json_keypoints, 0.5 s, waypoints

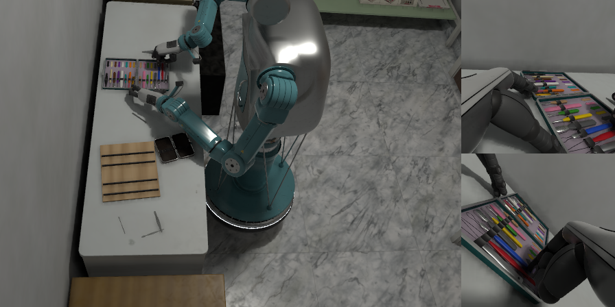R 441 -202 196, 27 -9 -96, 96 0 27, 0, tips 21 44 81, 17 48 125, 6 43 75. L 482 -62 199, 1 -82 -57, -100 4 -8, 96, tips 15 12 123, 21 -106 124, 4 -107 125. Base. Camera 435 1192 1598, -15 -56 -82, -99 7 13
{"right": {"points": [407.8, -192.0, 310.9, 430.9, -202.2, 193.1, 450.2, -202.2, 198.6], "thumb": [21.0, 44.0, 80.5], "index": [17.2, 47.9, 124.6], "middle": [6.0, 43.4, 74.5]}, "left": {"points": [480.0, 36.7, 267.2, 423.9, -59.5, 193.9, 539.4, -64.0, 203.2], "thumb": [15.1, 12.3, 122.6], "index": [21.2, -105.7, 124.2], "middle": [4.1, -106.6, 125.3]}, "base": [0.0, 0.0, 0.000]}

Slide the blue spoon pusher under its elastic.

{"right": {"points": [408.4, -170.3, 311.0, 431.5, -180.7, 193.3, 450.8, -180.7, 198.7], "thumb": [20.6, 44.4, 79.8], "index": [17.0, 47.6, 124.7], "middle": [6.2, 43.6, 74.9]}, "left": {"points": [480.0, 36.6, 267.2, 423.8, -59.5, 194.0, 539.3, -64.1, 203.2], "thumb": [15.1, 12.5, 123.6], "middle": [3.7, -106.3, 125.3]}}
